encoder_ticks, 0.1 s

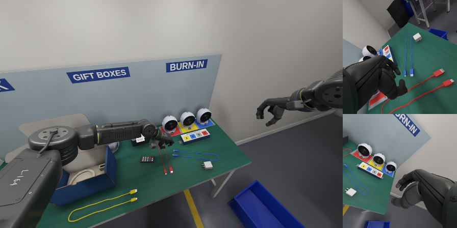R joints 19 120 -13 124 99 -48 32, 426 -377 1180, 0 0 -100, 100 0 0, 26, tips 13 20 105, 20 59 105, 5 59 105, -8 34 56, -18 33 50. L joints 81 23 -106 82 96 -36 -17, 530 -11 902, -4 3 -100, -32 95 4, 7, tips 15 -26 91, 15 -53 92, 5 -36 62, -8 -33 56, -18 -33 50. Torso joints 780. Base. Camera 139 -8 1462, 78 -6 -63, -8 -100 0
2262,3410,1902,3457,3179,1501,2408,26,13,20,105,20,59,105,5,59,105,-8,34,56,-18,33,50,2971,2311,842,2981,3140,1638,1855,7,15,-26,91,15,-53,92,5,-36,62,-8,-33,56,-18,-33,50,780,0,0,2048

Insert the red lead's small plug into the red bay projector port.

2262,3410,1901,3456,3179,1501,2408,26,13,20,105,20,58,106,5,59,105,-8,34,56,-18,33,50,2885,2298,867,2925,3162,1666,1704,7,15,-25,91,15,-54,92,5,-36,62,-8,-33,56,-18,-33,50,780,0,0,2048
